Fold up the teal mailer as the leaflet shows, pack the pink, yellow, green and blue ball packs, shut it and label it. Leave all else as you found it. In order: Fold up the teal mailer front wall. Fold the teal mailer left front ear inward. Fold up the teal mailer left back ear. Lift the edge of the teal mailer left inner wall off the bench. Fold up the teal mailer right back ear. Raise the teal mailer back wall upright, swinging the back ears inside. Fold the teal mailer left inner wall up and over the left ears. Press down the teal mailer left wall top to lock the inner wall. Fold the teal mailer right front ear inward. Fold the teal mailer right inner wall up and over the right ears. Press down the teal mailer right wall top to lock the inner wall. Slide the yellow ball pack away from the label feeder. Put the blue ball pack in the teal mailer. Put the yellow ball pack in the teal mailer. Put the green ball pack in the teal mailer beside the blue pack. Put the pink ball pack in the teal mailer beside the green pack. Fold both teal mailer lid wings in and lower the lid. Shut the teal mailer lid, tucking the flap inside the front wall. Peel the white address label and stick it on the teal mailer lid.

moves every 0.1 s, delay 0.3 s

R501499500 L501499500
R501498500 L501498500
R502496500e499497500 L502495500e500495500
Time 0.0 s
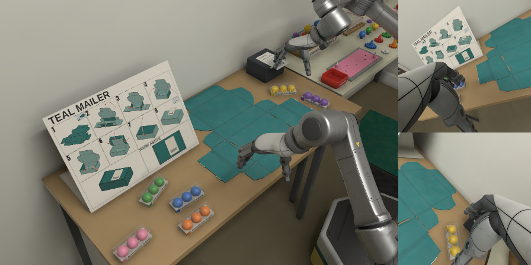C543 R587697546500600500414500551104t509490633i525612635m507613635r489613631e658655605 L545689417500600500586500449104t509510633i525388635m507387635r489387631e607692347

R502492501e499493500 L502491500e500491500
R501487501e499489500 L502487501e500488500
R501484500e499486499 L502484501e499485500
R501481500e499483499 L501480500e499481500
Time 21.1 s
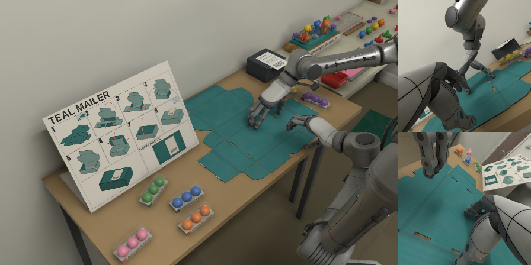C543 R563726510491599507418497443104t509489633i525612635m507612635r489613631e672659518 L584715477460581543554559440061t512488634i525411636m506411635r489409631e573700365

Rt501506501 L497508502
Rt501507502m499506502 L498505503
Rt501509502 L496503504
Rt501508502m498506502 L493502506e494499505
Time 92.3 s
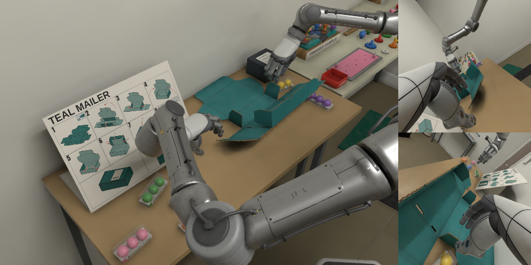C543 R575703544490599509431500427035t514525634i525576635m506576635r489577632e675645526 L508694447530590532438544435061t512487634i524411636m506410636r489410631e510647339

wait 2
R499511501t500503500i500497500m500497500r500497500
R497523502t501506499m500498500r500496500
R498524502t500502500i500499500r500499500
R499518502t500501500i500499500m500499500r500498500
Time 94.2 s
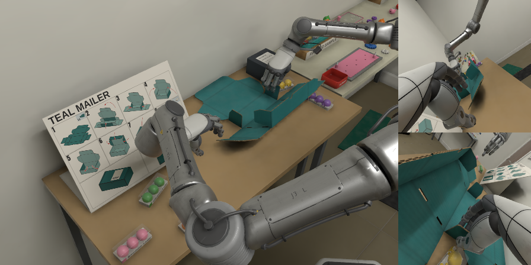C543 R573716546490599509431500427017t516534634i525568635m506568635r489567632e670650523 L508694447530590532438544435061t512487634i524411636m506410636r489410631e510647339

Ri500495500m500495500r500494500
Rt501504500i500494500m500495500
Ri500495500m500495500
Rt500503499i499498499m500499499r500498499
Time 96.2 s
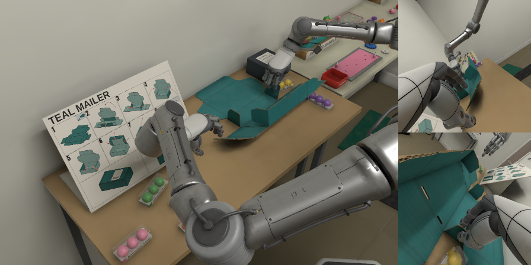C543 R573716545490599509431500427000t517542634i525557635m506556635r488555631e670650523 L508694447530590532438544435061t512487634i524411636m506410636r489410631e510647339

R485499477501502500500t501520492
R487499476503502502500t501520492
R490499475505503505500t500520492e506508497
R494499476506504507500t500520492i497488495
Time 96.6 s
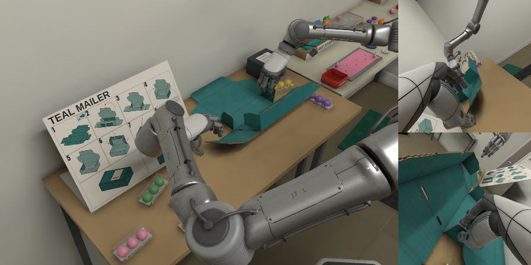C543 R567715538490599509431500428000t517542634i526557635m506556635r488555631e667651522 L508694447530590532438544435061t512487634i524411636m506410636r489410631e510647339

R497499477507503508500t500520492
R501499482510502510500t500520492
R505500486512501512500t500520492
R508501488513500513500t500520492
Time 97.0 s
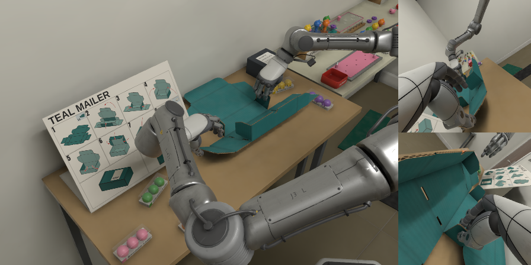C543 R561715528485598517427501431000t517542634i525557635m506556635r488555631e670655520 L508694447530590532438544435061t512487634i524411636m506410636r489410631e510647339

R509502489514500513500t500520492
R510502490514500513500t500520492
R509502491513500513500t500520492m500495498
R506501495508500508500t500520492
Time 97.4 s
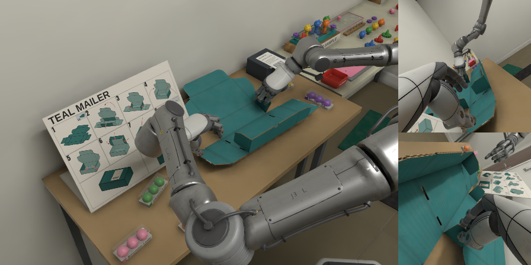C543 R562714522470590533426500433000t517542634i525556635m506556635r488555631e681663516 L508694447530590532438544435061t512487634i524411636m506410636r489410631e510647339

Rt500520492
R500500500501500500500t500520492
Rt500520492
R501499500t500520492
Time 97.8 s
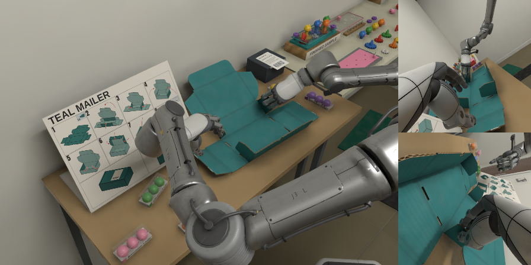C543 R564715518456576548426500433000t517542634i525556635m506556635r488555631e690673507 L508694447530590532438544435061t512487634i524411636m506410636r489410631e510647339

R502499500500501501500t500523490i497487494m500494497
R503501498500506502500t500525489i496486493r501496498
R504502497500510504500t500525489
R506503494502507503500t500525489
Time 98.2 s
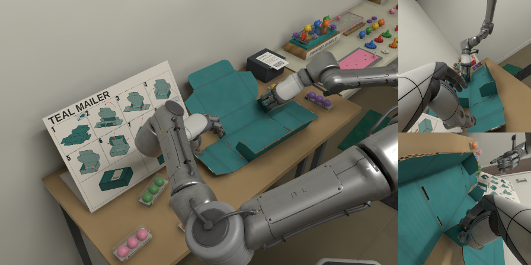C543 R564715519457576548426500433000t517542634i525556635m506556635r488555631e690673507 L508694447530590532438544435061t512487634i524411636m506410636r489410631e510647339

R507504492504501502500t500525489i499485494r500497499
R507505491504499501500t500525489
R508506491503499500500t500525489
R508508490t500526488i497486493
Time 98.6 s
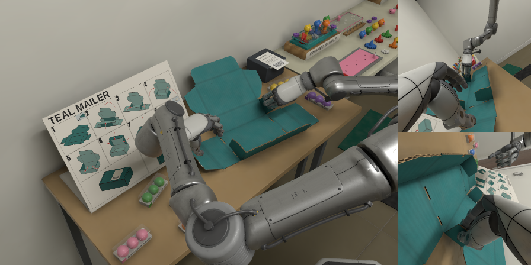C543 R565715518458574553420498440000t517542633i522556635m506556635r489555631e692680499 L508694447530590532438544435061t512487634i524411636m506410636r489410631e510647339

R508510491t500526488
R508511492499500499500t500526489
R508512493498500498500t500525489
R507512494496500497500t500526489
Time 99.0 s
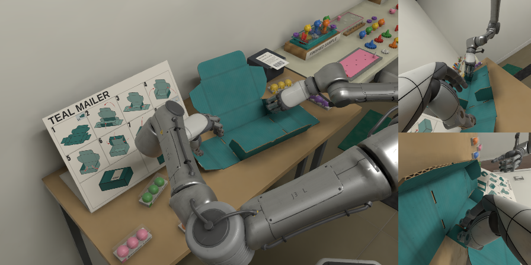C543 R567716514456570556421500439000t517542634i526556635m506555634r489554631e695683496 L508694447530590532438544435061t512487634i524411636m506410636r489410631e510647339

R506512495496500497500t500526489r500496498
R505510497497500497500t500526489
R504508499t500526488
Rt500526488r500497499
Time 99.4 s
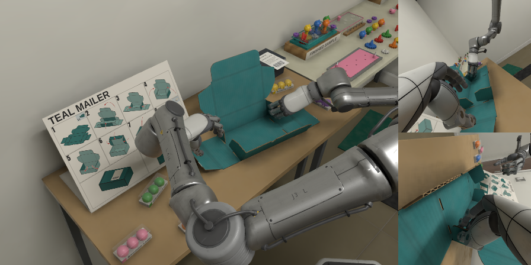C543 R570720510457573554421499439000t517542634i527556635m506556634r489555631e697684494 L508694447530590532438544435061t512487634i524411636m506410636r489410631e510647339

Rt500526488
Rt500526489
Rt500526489
R502505501t501530485i494484492m500493497r500495498
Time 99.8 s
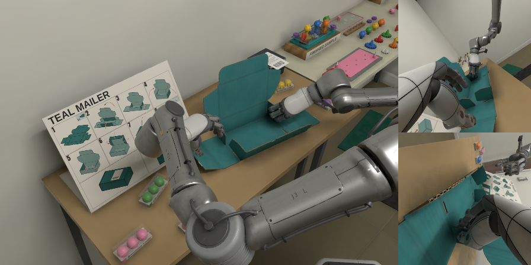C543 R570721510458574553421500438000t517542634i527555635m506556634r489555631e696684494 L508694447530590532438544435061t512487634i524411636m506410636r489410631e510647339

R501505502499498499500t502535482i493482491m499492496
R500504502499495499500t502535481i493481490
R499504503499495499500t502535481r500495498
R498504503499495500500t502535482i493480490
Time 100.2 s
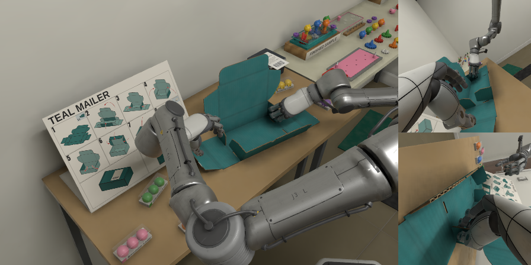C543 R570721509458574553422500438000t517542633i527555635m507555634r489555631e696684494 L508694447530590532438544435061t512487634i524411636m506410636r489410631e510647339

R499504503499494499500t502534482i494479489
R499504502499494499500t502534482
R499503503499494499500t502534482i495478488
R498503502499494500500t502534482
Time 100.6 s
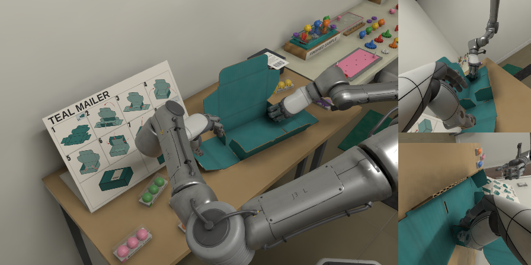C543 R569722510454574549427500432000t517543633i526557635m505555634r488554631e696680499 L508694447530590532438544435061t512487634i524411636m506410636r489410631e510647339

R499505501t502534482i495477488
R501506501t501533483
R502506500t501533483
R502507500t501533483
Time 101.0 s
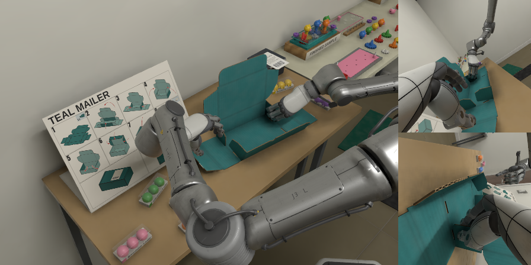C543 R568722510450574545433499426000t518544633i524558635m505555634r489553630e695675505 L508694447530590532438544435061t512487634i524411636m506410636r489410631e510647339

R502508500t501533483
R502508500t501533483r500498499
Rt501533483
Rt501533483i495476488
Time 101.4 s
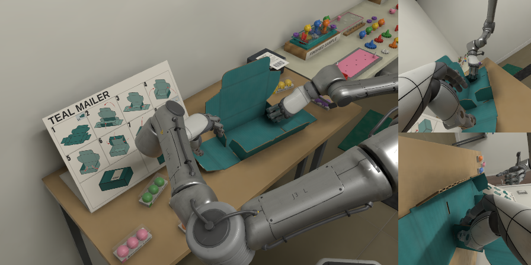C543 R568723510450574545433499426000t518544633i525558635m505555634r489553630e695674505 L508694447530590532438544435061t512487634i524411636m506410636r489410631e510647339

Rt501533483
Rt500533483
Rt500533483i495476487
Rt500533483 B500501499
R502506501t500533483 B500503498
R503506501499499498500t500533483 B501505497
R503506501t500533483 B501506496
R503506501499499499500t500533483 B501508495
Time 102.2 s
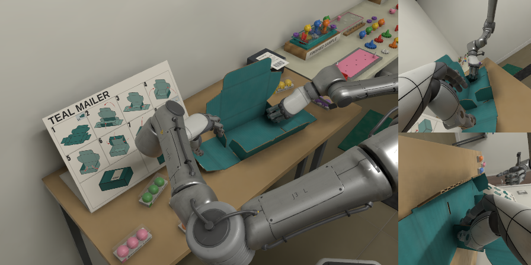C543 R568723510449573545433499426000t518544633i525558635m505555634r488553630e695675505 L508694447530590532438544435061t512487634i524411636m506410636r489410631e510647339

R504506502499498499500t500533483i494476487 B502510494
R505506502t500533483m501493497 B502511493
R504506502500498499500t500533483 B502512492
R505506502500498499500t499533483r500499500 B502513491
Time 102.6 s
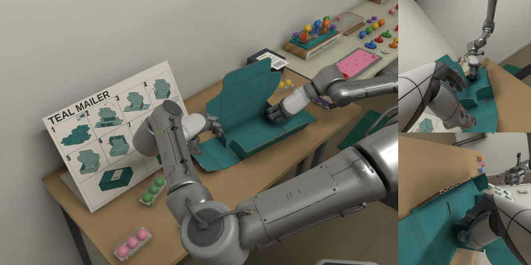C543 R568723510450574545433499426000t518544633i525558635m505555634r488553630e695674504 L507694447530590531437544436061t512487634i524411636m506410636r489410631e507647339

R505506502499498498500t499533483m499494498 B503515490
R505506502499497498500t499533483i494475487 B503515490
R505506502499497499500t499533483m499494497r501498499 B503515490
R505506502499498499500t499533483 B502515490
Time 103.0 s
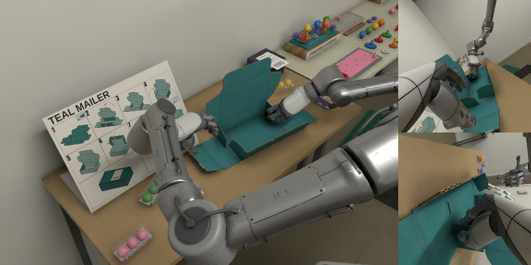C543 R568723510449573546433499426000t518544633i526558635m507555634r488553630e695671502 L504694448531590531436544437061t512487634i524411636m506410636r489410631e502647340

R506506502499498499500t499533483 B502516490
R506506502500497499500t499533483e500493506 B503516490
R505506502t499533483e499493506 B503515490
R505506502499498498500t499533483e499492506 B502514491
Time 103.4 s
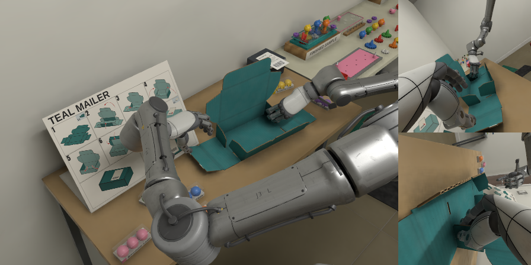C543 R568723510449574545433499426000t518544633i525558635m507555635r489553630e694668500 L500694449532590530434544439061t512487634i524411636m506410636r489410631e494647341

R505506502499498498500t499533483 B502513492
R505506501499498499500t499533483 L501499500 B502512492
R504506501499498499500t499533483 B502511493
R504506501t499533483 B502509494
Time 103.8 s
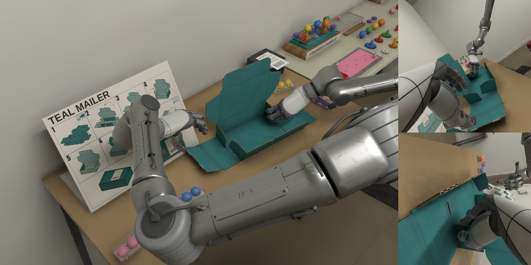C543 R567723510450574545433500426000t518544633i525558636m507555635r489553630e693665497 L496694450533590529432544441061t512487634i524411636m506410636r489410631e487647343

R504506500499499499500t499533483 B501508495
R503506500499499499500t499533483 B501506496
R503506500499499499500t499533483 B501504497
Rt499533483r500499500
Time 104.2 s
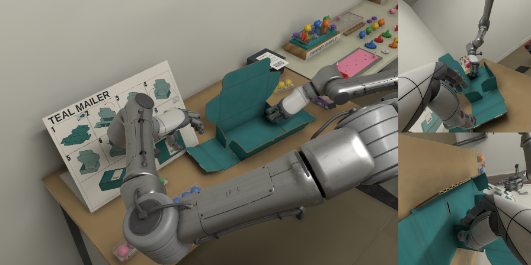C543 R567723510450574545433500426000t518544633i525558635m507555634r489553630e691662495 L493694451534590528430544443061t512487634i524411636m506410636r489410631e482647344

Rt499533483
Rt499532483
Rt498532483r500498499
Rt498532484m499493497
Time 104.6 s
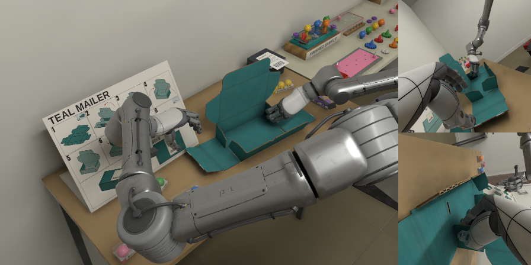C543 R567723510450574545433499426000t518544633i525558636m507555635r489553631e691661495 L492694452534590528430544443061t512487634i524411636m506410636r489410631e480647344

Rt498532484
Rt498532484
Rt498532483
Rt498532483
Rt498532483
Rt498532483
R501499500500500500500t498532484i495474486 L502506502501501499500
Rt498532484 L504520507503503496500
Rt498532484 L505531511504505494500
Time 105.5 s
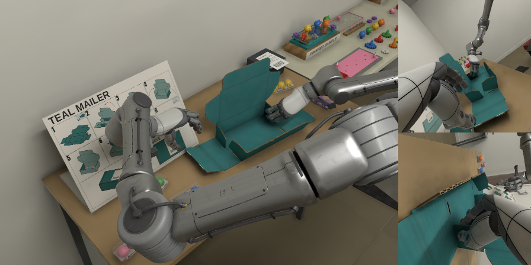C543 R567723510449574545433499426000t518544633i525558636m506555635r489553631e691661495 L492694452534590528430544443061t512487634i524411636m506410636r489410631e480647344

R501502499t498532484m500492496 L505534512504505494500
Rt498532484 L507533511504504495500
Rt497532484 L509527509503502496500
Rt497532484m499493496 L510523507502501497500
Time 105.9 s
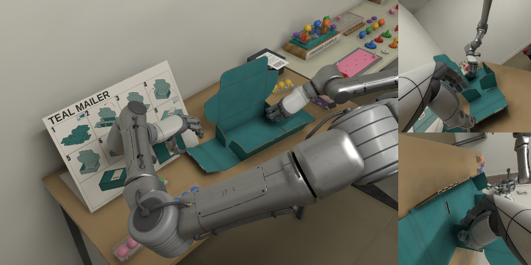C543 R567722510449573545433499426000t518544633i524558636m506556635r489554631e691661495 L494704455541586530430551449061t512487634i524411636m506410636r489410631e484654350

Rt497532484 L510523505502500498500e509511515
Rt497532484 L515519508
Rt497532484 L523509515
Rt497532484 L526497517500500500500
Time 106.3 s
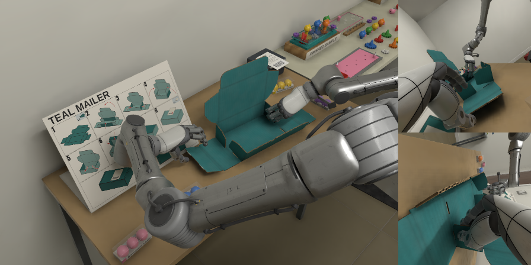C543 R567722510449573545433499426000t518544633i524558636m507556635r489554631e691661495 L498718460548581533433558454061t512487634i524411636m506410636r489410631e490664361

Rt497531484 L519485512
Rt497531484 L513476508
Rt497531484 L512470507e492491497
Rt497531484 L515469509e492490499
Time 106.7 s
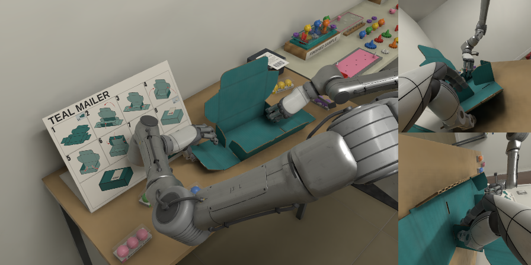C543 R567722510449573545433499426000t518544633i524558635m507556635r489554631e691661495 L507719465549581533433558454061t512488634i524411636m506410636r489410631e493666364

Rt497531484 L519471512e495493503
Rt497531484 L522474514t500498499e497495507
Rt497531484 L523479515t501497499e499497510
Rt497531484 L524484516e501499512
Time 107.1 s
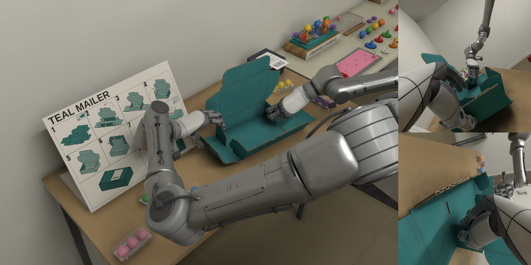C543 R567722510449573545433499426000t518544633i524558636m507555635r489553631e692661495 L514705470548581533433558454064t512490634i524411636m506410636r489410631e489662362

Rt497531484 L524489515t501496500
Rt496531484i495474486 L519493512
Rt496531484 L510497505
Rt496531484i495475486 L497501497
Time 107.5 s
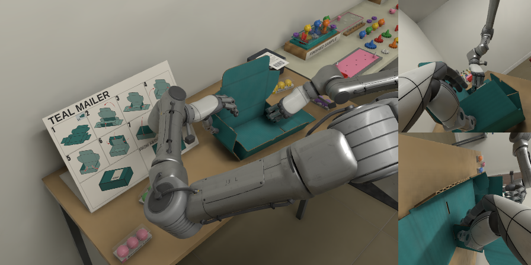C543 R567722510449573545433499426000t518544633i524558636m507555635r489553631e692661495 L524698477548581533433558454063t512489633i524411636m506410636r489410631e489661366

Rt496531484 L483506487
Rt496531484i494476487 L474510481
Rt496531484 L472513480t500499501
Rt496532484 L471515479e498499492
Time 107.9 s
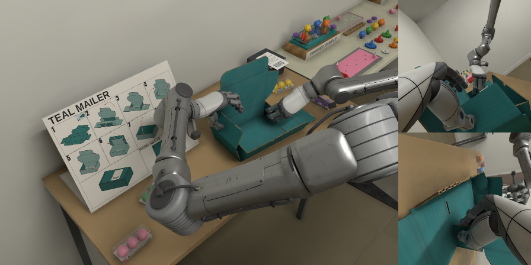C543 R567722510449573545433499426000t517543633i525557635m507555635r489554631e692661495 L524698478548581533433558454060t512487633i524411636m506410636r489410631e489662367

Rt496532484 L470513478t500500501e497497492
Rt496532484 L469504476t501497500i500503500m500503500r500503500e496494490
Rt496532484 L467490473t501496500i500505500m500505500r500505500e492488486
Rt496532484 L470492473501500498500t501496500m500505500r500505500e494492487
